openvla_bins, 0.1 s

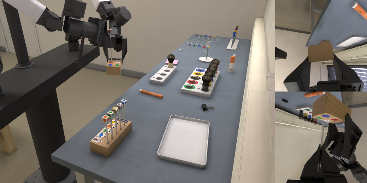R -107 -186 911, 78 2 62, -57 -37 73, 4. L -102 -135 1009, 2 92 -38, 100 -1 3, 60. Camera 1246, 0 -89 -46

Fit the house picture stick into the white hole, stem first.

128 128 128 128 128 128 4 128 128 128 128 128 128 169
